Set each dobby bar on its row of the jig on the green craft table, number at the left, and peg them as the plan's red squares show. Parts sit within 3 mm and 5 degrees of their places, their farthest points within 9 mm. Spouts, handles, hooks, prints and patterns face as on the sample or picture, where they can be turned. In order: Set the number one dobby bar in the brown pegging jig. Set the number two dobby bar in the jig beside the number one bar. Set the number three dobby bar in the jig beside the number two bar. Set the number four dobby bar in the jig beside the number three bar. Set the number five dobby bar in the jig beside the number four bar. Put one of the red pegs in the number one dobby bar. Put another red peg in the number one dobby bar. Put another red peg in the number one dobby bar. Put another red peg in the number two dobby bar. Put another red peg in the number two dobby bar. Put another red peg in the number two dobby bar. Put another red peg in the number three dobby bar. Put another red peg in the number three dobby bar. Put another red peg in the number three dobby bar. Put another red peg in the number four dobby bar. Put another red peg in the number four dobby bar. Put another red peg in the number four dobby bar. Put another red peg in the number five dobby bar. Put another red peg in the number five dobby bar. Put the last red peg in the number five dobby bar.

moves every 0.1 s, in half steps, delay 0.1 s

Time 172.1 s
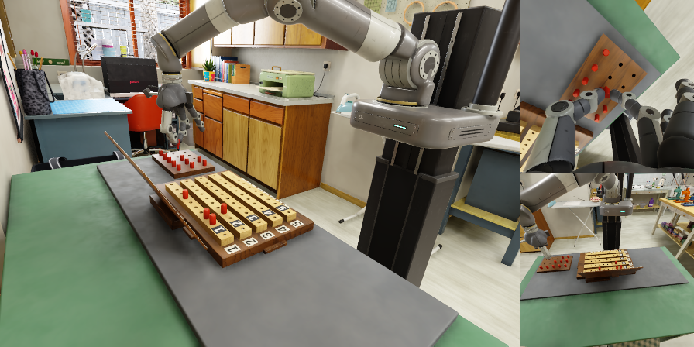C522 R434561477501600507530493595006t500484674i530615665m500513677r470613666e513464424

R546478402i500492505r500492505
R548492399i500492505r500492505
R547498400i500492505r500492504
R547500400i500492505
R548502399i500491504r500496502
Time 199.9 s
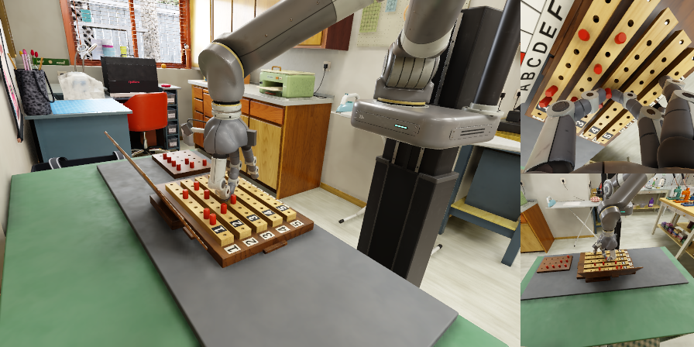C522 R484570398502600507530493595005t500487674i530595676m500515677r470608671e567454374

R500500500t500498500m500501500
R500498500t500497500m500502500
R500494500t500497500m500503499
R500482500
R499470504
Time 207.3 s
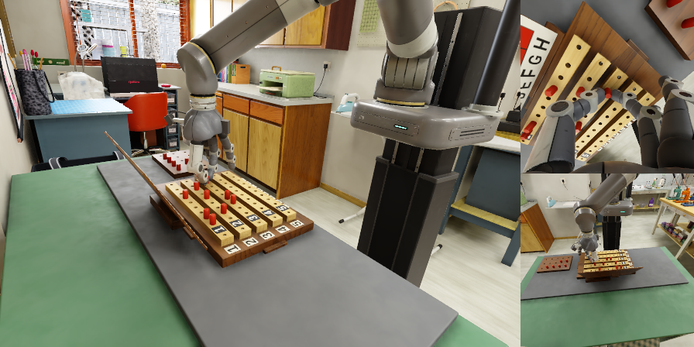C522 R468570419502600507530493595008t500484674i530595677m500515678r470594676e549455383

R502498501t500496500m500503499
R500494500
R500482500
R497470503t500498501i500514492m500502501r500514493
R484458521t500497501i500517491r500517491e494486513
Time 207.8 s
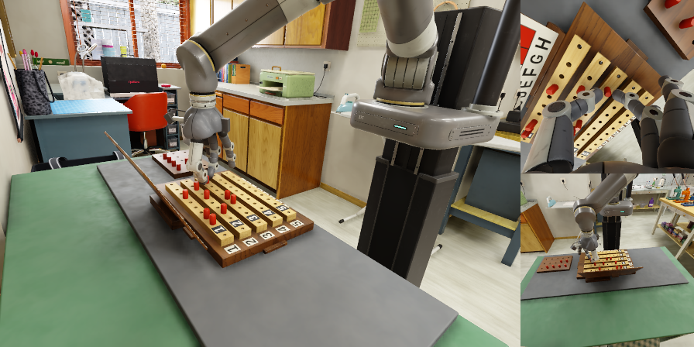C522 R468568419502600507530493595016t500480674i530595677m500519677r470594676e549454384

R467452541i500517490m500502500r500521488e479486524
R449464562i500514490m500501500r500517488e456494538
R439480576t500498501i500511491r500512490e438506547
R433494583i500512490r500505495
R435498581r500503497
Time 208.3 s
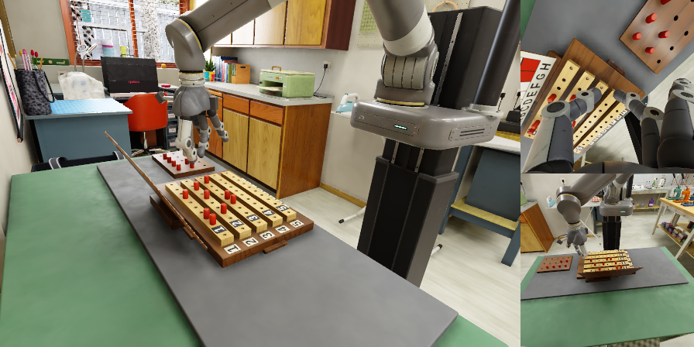C522 R458558432502600507530493595020t500478675i530615665m500521678r470619662e541452392

R435500584i500505496r500503498
R433500583i500502498
R433500583i500501499r500505496
R435500581r500505495
R436506582r500504496
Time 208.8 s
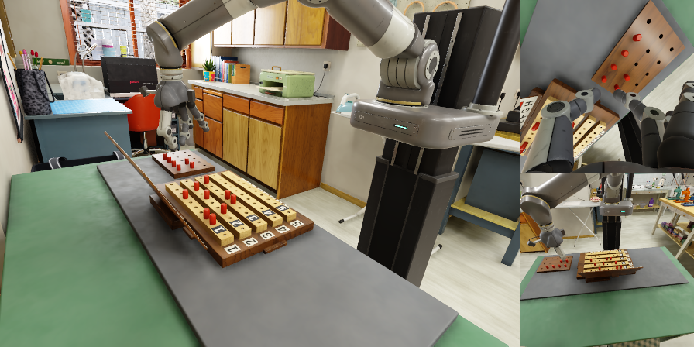C522 R439558454503600507530493595021t500477676i530624658m500521678r470621661e522458409

R436514579r500503497e448548574
R446536567r500505496e455556564
R461556548
R479558524
R492548506r500501499
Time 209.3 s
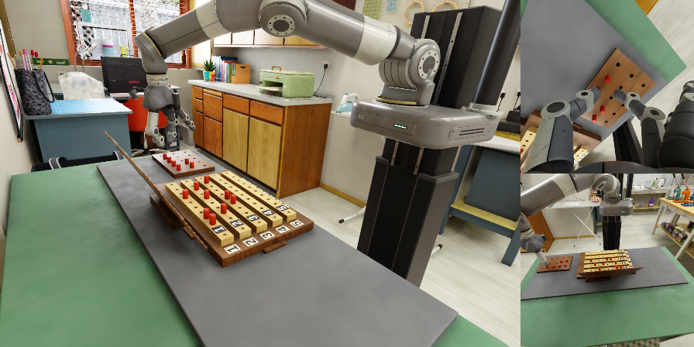C522 R424565474503600507530493595021t500477676i530624657m500521678r470624658e509472429

R500532497
R503522497
R501512498
hold
hold
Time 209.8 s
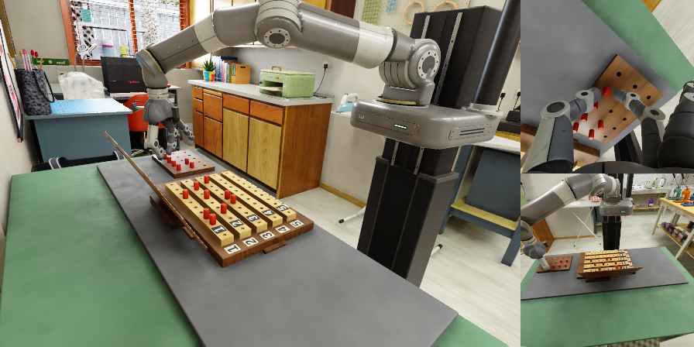C522 R423574475502600507530493595021t500477676i530624657m500521678r470625657e508477430

hold
hold
R499502502t500504500m500496500
Rt500505500m500495500
R500502500t500505500m500495500
Rt500505500m500495500
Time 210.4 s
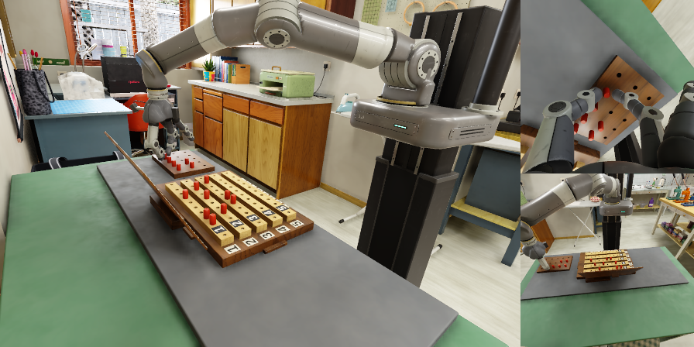C522 R423574475502600507530493595015t500480676i530624657m500518678r470625657e507477430

Rt500505500m500495500
Rt500502500m500498500
Rt500510495i500498502m500483492r500497503
R500498500t500521489i500494505m500466481r500494505
R500486500t500530483i500493506m500456471r500493506
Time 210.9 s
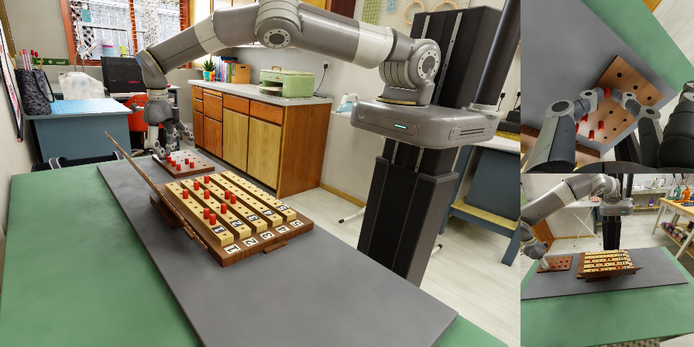C522 R423574475502600507530493595007t500483676i530624658m500514678r470624658e508477430

R501466498i500492506m500457472r500492506
R512442489t500528485i500492506r500492506
R524428476i500492506m500456472r500492506
R545436452i500492505r500492505
R565458432i500492505r500492505e551444423
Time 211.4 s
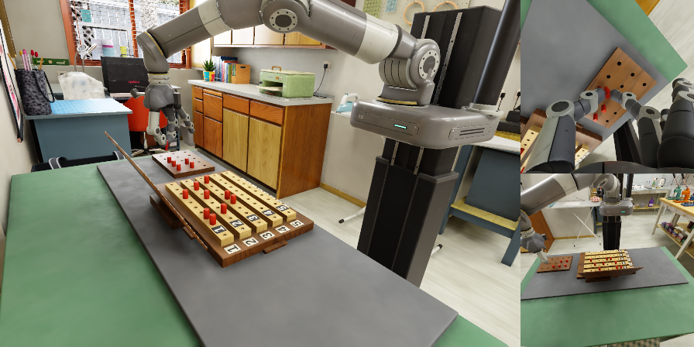C522 R427561471501600507530493595006t500485674i530612667m500514677r470612667e511468426

R574480421i500492505r500492505e558456415
R577492418i500492505r500492505
R577498418r500492504
R577500421
R577502418
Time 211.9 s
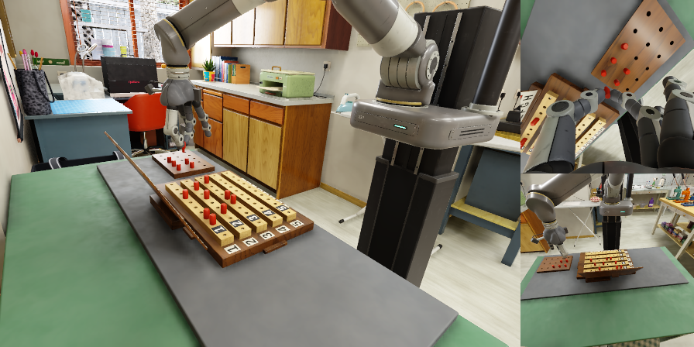C522 R447557449501600507530493595005t500485674i530600674m500514677r470599674e527455405

R577502418r500496501
R577500418
R575500420e576484447
R575500420
R577500418
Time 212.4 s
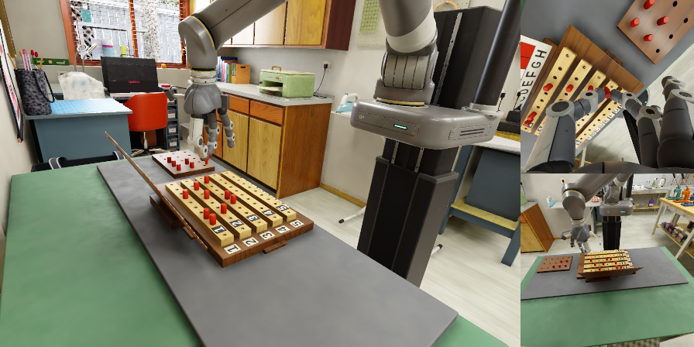C522 R468557427501600507530493595005t500485674i530600675m500514677r470594676e548447389

R575500420
R575500420
R575500420
R575502420
R574504421e579502476
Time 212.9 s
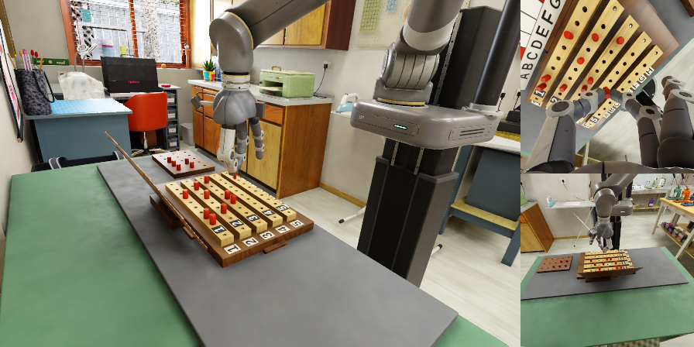C522 R490557404501600507530493595005t500485674i530600675m500514677r470594676e571443379

R569510427e572506478
R552520447e549510484
R533526465e526514488
R514526483e508514491
R505520494
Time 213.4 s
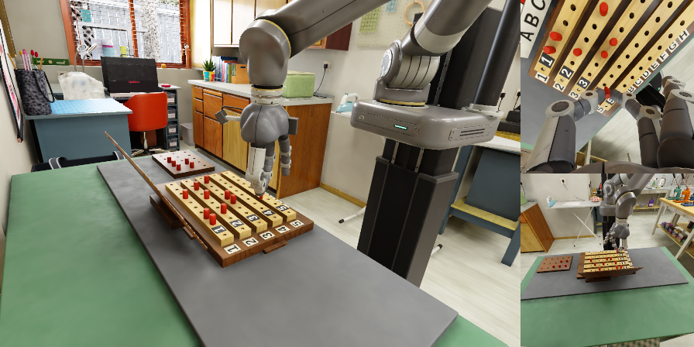C522 R504561389502600507530493595005t500485674i530600675m500514677r470594676e588445373

R500512500
hold
hold
hold
R500504500
R499510502
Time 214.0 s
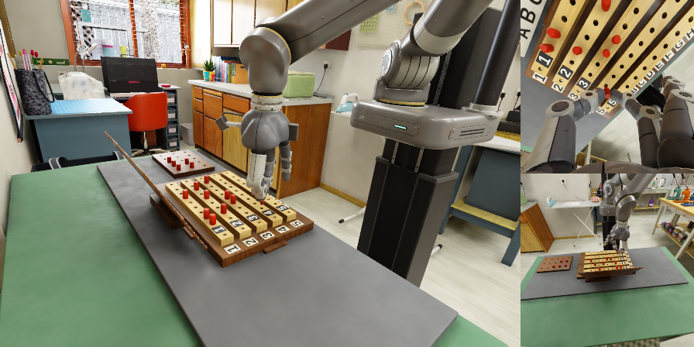C522 R504564389502600507530493595005t500485674i530600675m500514677r470594676e588446373

R499514502
R500516500
R500520500
R498524499
R498528499
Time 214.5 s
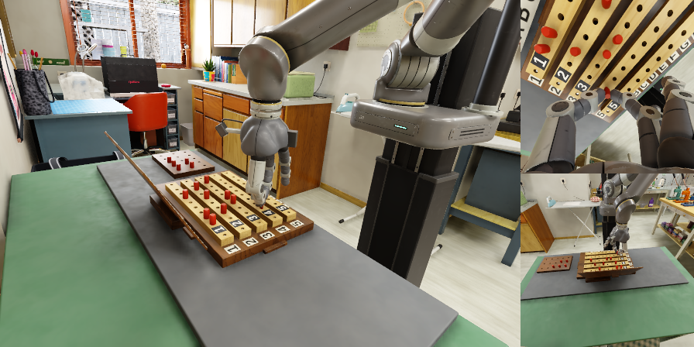C522 R504567389502600507530493595005t500485674i530600675m500514677r470594676e587448372

R501530498
R501528498
R501526498
hold
hold
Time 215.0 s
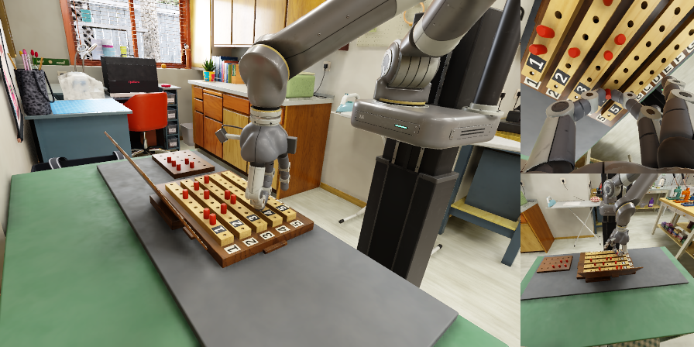C522 R504570388502600507530493595005t500487673i530600675m500515677r470594676e586450371

hold
R502512501t500513494m500475489
R502502501t500499500m500499500
R500500500t500499500m500501500
R500498500t500498500m500502500
Rt500497500m500502500
R500494500i500502499m500502500r500502499
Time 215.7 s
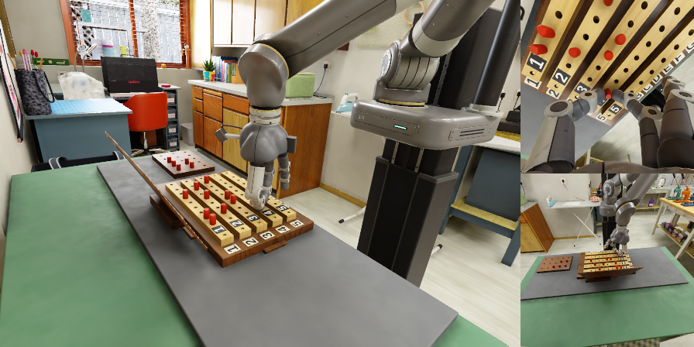C522 R504570388502600507530493595010t500484674i530600675m500518678r470594676e586450371

R500482500t500498500m500502500
R497468503t500498501i500509495m500502500r500511495
R483456522t500497501i500513491m500502500r500519490
R468452543t500496502i500516488r500517490
R451466566t500496501i500514489r500516489
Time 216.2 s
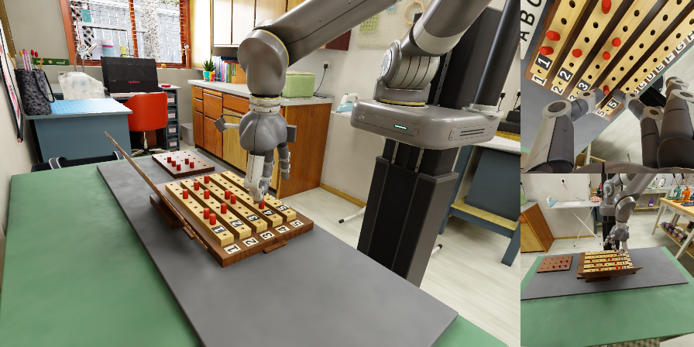C522 R502563390502600507530493595016t500481674i530607670m500520678r470605671e586446373

R439482579t500497501i500512491r500512491
R432492584r500509493e423502521
R431498586i500504497r500505496e421508524
R435500587e420508528
R435500587r500502498e423510531
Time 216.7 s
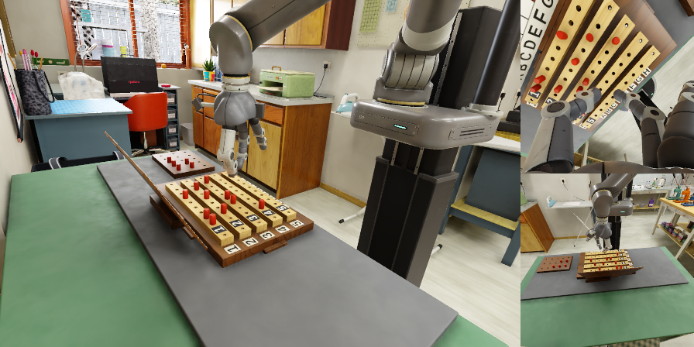C522 R486558411502600507530493595020t500477675i530624658m500521678r470623658e568443380

R435500584
R435500584
R434500585
R435500587
R435500584
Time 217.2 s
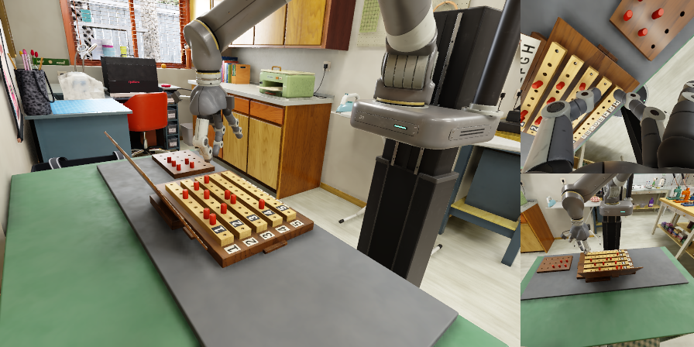C522 R468558435503600507530493595021t500477675i530624657m500521678r470625657e546446391

R435500584
R434504585
R436512582e436536555
R447534570e442546548
R458554554
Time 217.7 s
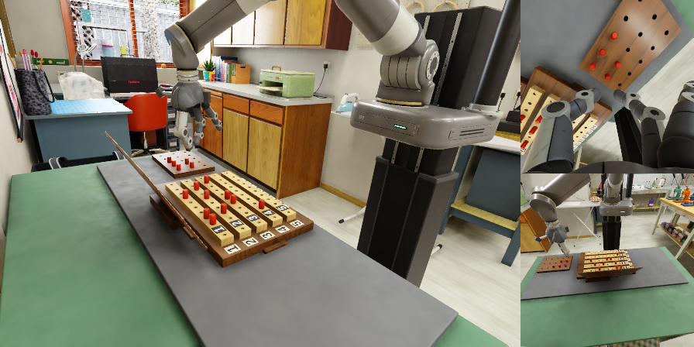C522 R449559459503600507530493595021t500477675i530624657m500521678r470625657e526454407

R477558530
R493550508
R501534496
R501522496
R500512500
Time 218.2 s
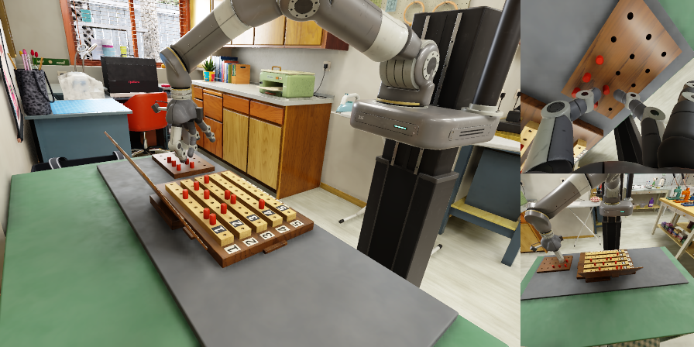C522 R444572466503600507530493595021t500477675i530624657m500521678r470625657e518464413

hold
hold
hold
R501502498t500503500m500496500
R501504498t500504500
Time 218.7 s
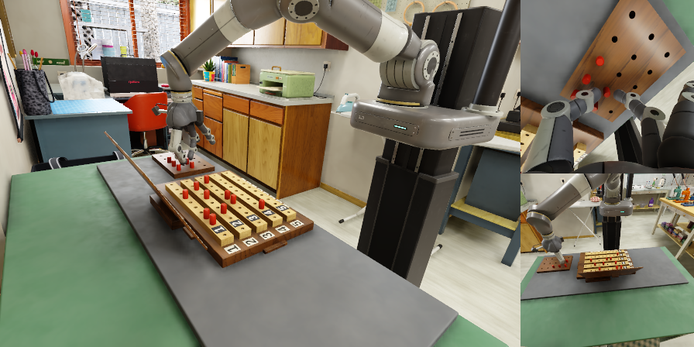C522 R444574466502600507530493595021t500477675i530624657m500521678r470625657e518464413

Rm500495500
Rt500504500m500495500
Rt500504500m500495500
Rt500504500m500495500
Rt500505498m500491496r500499501
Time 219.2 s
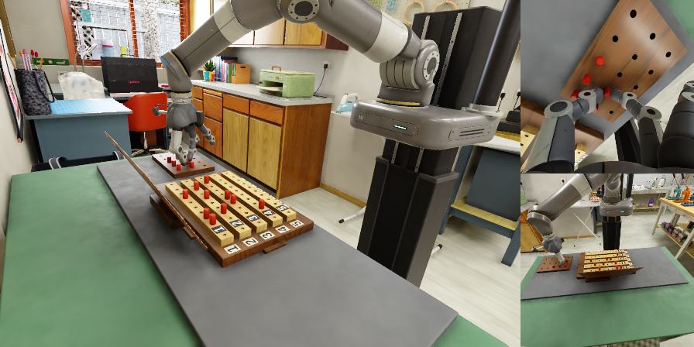C522 R444574466502600507530493595011t500482676i530624657m500515678r470625657e518465412

R500498500t500516493i500496503m500474487r500494505
R500488500t500526486i500493506m500460475r500493506
R501472498t500529484i500492506m500457472r500492506
R507448492t500529484i500492506m500457472r500492506
R516432482t500528485i500492506r500492506
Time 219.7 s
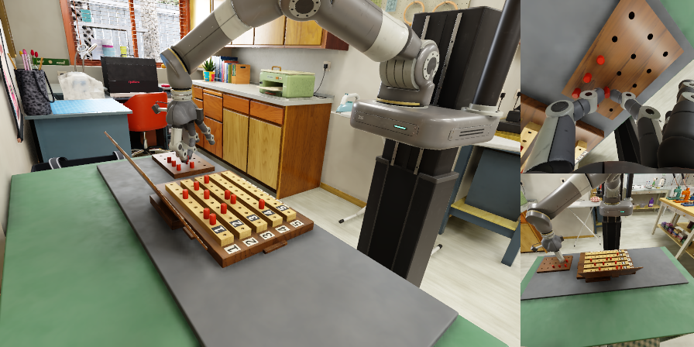C522 R444571466502600507530493595006t500484675i530618662m500513677r470618662e519463412

R534436458i500492505r500492505
R550454437i500492505r500492505e555458449
R559474424i500492505r500492505e561468442
R561488421i500492505r500492505e563472443
R564496421i500492505r500492505e564476447
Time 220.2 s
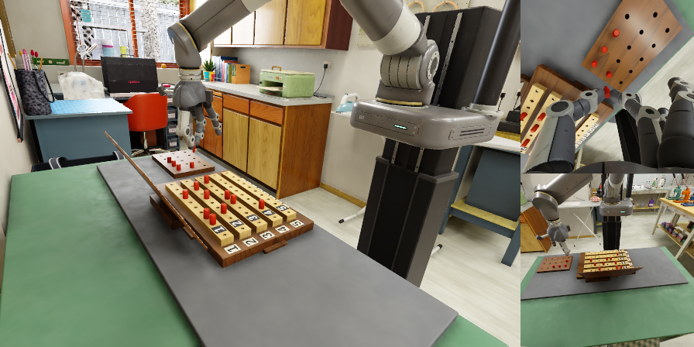C522 R454557453501600507530493595006t500484674i530606670m500513677r470606670e532450402

R564500421i500494503r500491504e566480449
R564502418e568484453
R563500419e569486457
R564500421i500497501r500499501e571488461
R564500421e571490464
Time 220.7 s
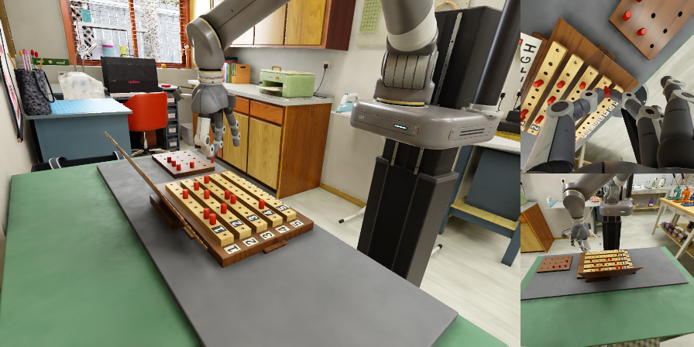C522 R472557430501600507530493595006t500484674i530598675m500513677r470595676e551445388

R559506424
R554512433
R539522452
R522526472
R509524487
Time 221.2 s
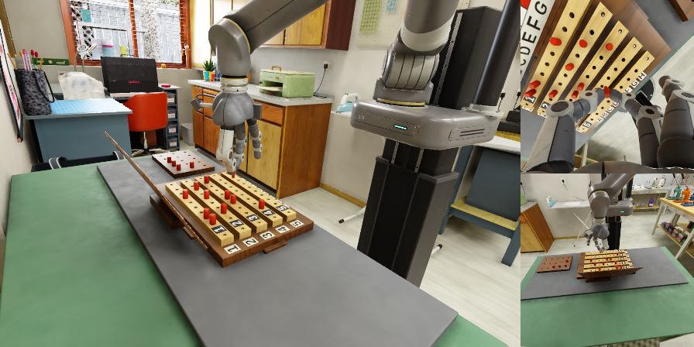C522 R487559411502600507530493595006t500484674i530595676m500513677r470595676e568444379

R504518495
R501510498
hold
hold
hold
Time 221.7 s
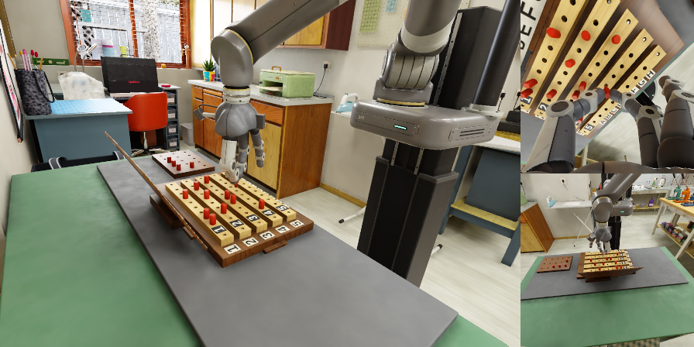C522 R488564409502600507530493595006t500484674i530595676m500513677r470595676e568446378

R502504501
R500510503
R499514502
R500516500
R501520498
R501524498
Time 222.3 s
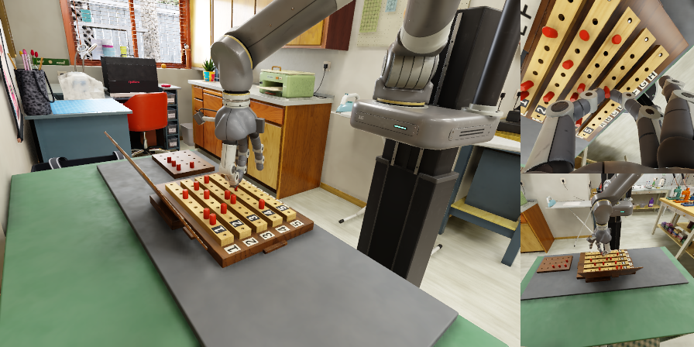C522 R488566410502600507530493595006t500484674i530595676m500513677r470595676e567447378

R498528499
R498530499
R500526500
R500526500
hold
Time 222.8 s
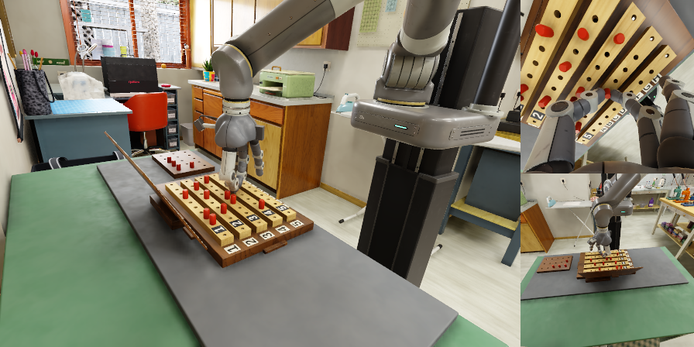C522 R488570409502600507530493595005t500485674i530595676m500514677r470595676e566449377

hold
R502512501t500520491i500499500m500465482
R502502501t500507497i500499500m500487495
R500500500t500499500i500501500m500500501
R500500500t500498500i500501500m500501500
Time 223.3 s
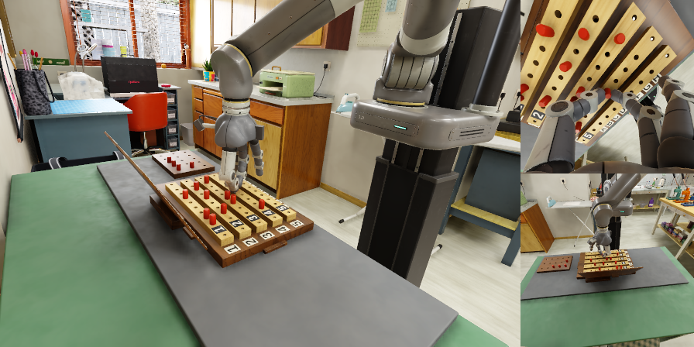C522 R488570409502600507530493595007t500485674i530594676m500515677r470595676e566449377

R500498500t500497500m500502500
R500494500m500502499
R500482500
R497470503
R483458517t500499500i500509495m500502500r500510495
R464452535t500497501i500517491m500503500r500517491
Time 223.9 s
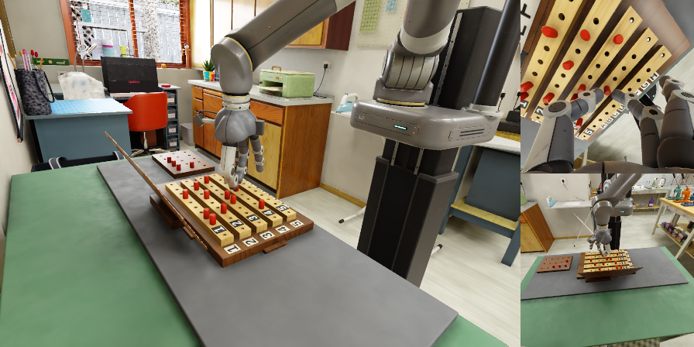C522 R488566409502600507530493595013t500482674i530596676m500518677r470595676e567447378

R443464556t500496502i500522486m500503501r500519489
R431480567t500496502i500517488r500515490e431508530
R426492573t500497501i500512490r500511492e424518532
R426498573i500508494r500509492
R426500573i500505496r500507494
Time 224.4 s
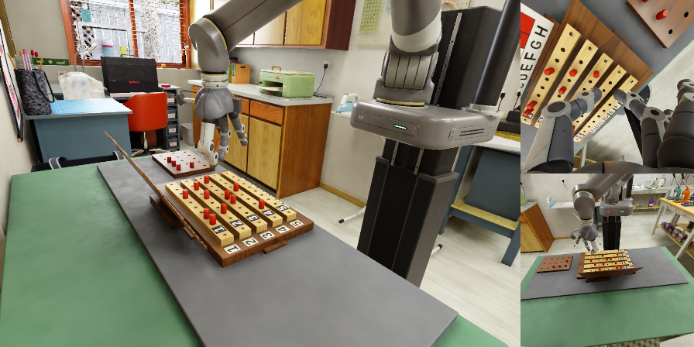C522 R472558425502600507530493595020t500478675i530619661m500521678r470618663e553446386

R424500575t500499500
R426500573
R426500573i500503497
R426500573
R426502573
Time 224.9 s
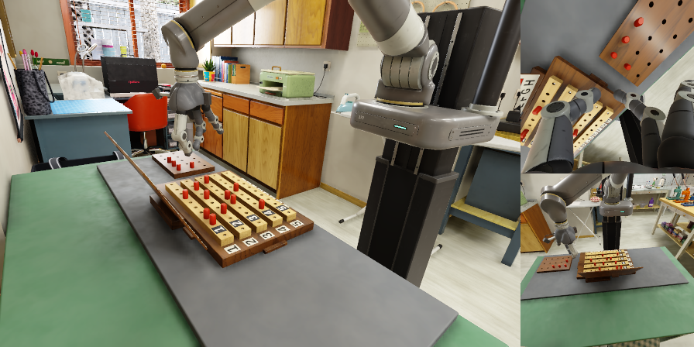C522 R452558445503600507530493595022t500477676i530621660m500521678r470624658e532453400

R426506573
R428514570e442546563
R442536558e450552554
R458556543e460554542
R476558521e476544521
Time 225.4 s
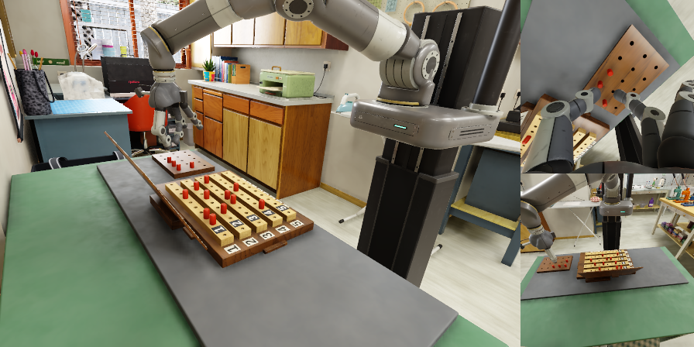C522 R432562464503600507530493595022t500477676i530622659m500521678r470624657e515465418

R493548505e489528504
R501534498
R501520498
R500510500
hold
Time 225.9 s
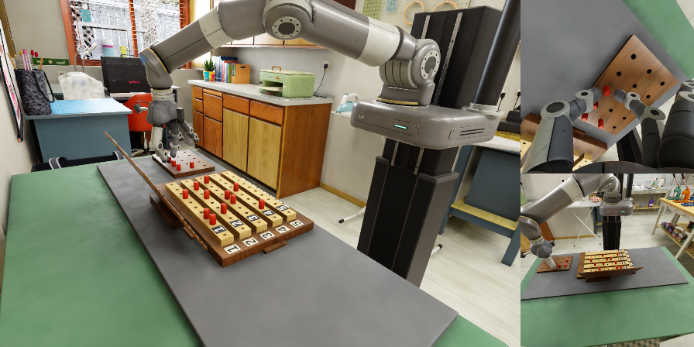C522 R429573467502600507530493595022t500477676i530622659m500521678r470624657e511472421

R501500498
hold
hold
hold
R500502500t500504500i500502498m500495500
R499504502
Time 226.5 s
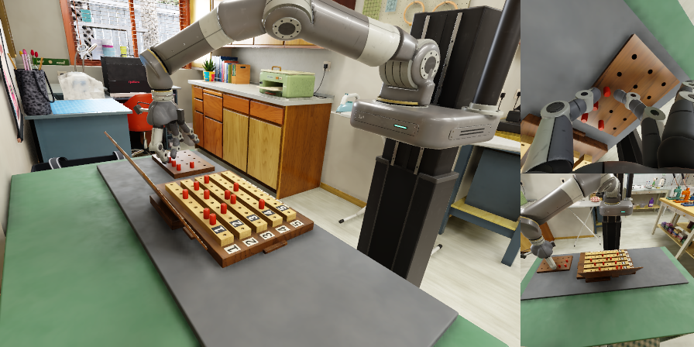C522 R429574467502600507530493595022t500477676i530622659m500521678r470624657e512473421

Rt500504500m500495500
Rt500504500m500495500
Rt500504500m500495500
Rt500504500m500495500
Rt500505498m500491496
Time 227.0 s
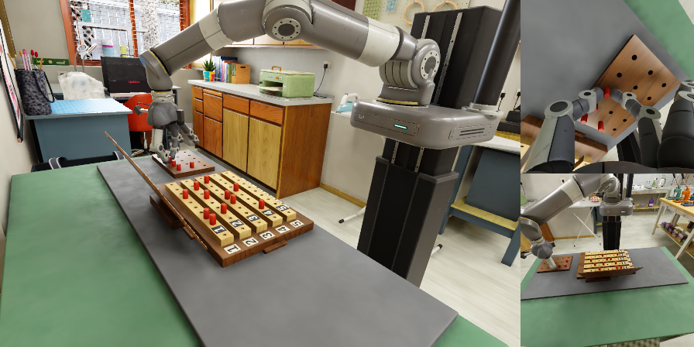C522 R429574467502600507530493595010t500482676i530621660m500515679r470624657e511473421

R500498500t500516492i500499500m500473486r500497503
R500486500t500527486i500496503m500459474r500493506
R501470498t500529484i500493505m500457472r500491508
R509446492i500494504m500457472r500492506
R521430482i500497502r500492506
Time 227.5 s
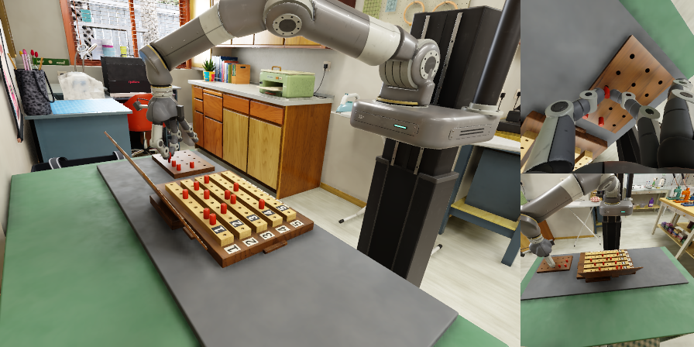C522 R430570467502600507530493595006t500484674i530611668m500513677r470618663e512471421

R542436457i500499500r500494505
R563456440m500456472
R573476428e562456429
R577488427i500504497r500498501e565466429
R579498425r500496502
